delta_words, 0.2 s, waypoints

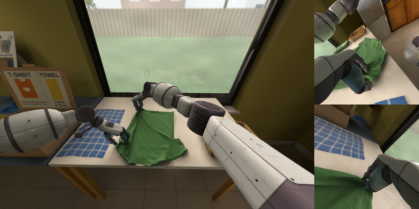R -158 551 721, -1 100 0, -88 -1 47, 0, tips 21 48 154, 31 64 155, 6 61 155. L -227 553 391, 9 100 0, -99 9 -9, 35, tips 21 -30 153, 30 -86 155, 6 -85 154. Base. Head 0 35. Camera 581, 0 57 82, 100 0 0

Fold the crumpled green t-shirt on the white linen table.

R right 1 away 1t503529488i497481491m501491495 L left 10 up 40 open 4t500502500i500498500m500497500 B500500500 E497500
